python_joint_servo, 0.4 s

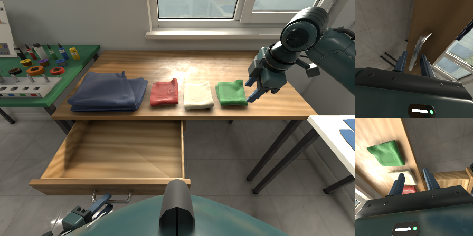R joints 71 49 -54 107 70 -98 -36, 511 -232 939, 35 6 -94, -93 10 -34, 50. L joints 19 74 -103 128 -72 -56 39, 259 224 683, 82 -34 -45, 48 0 87, 34. Torso joints 299. Base. Head 0 46. Camera 110 0 1228, 70 0 -72, 0 -100 0
right.servo_j([1.232, 0.854, -0.934, 1.875, 1.214, -1.719, -0.623])
right.gripper.move(0.050)
left.servo_j([0.328, 1.296, -1.795, 2.226, -1.256, -0.974, 0.685])
left.gripper.move(0.034)
torso.move(0.299)
base.move(0.000, 0.000, 0.000)
head.move(-0.001, 0.799)

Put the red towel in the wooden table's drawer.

left.servo_j([0.300, 1.343, -1.811, 2.260, -1.308, -0.992, 0.706])
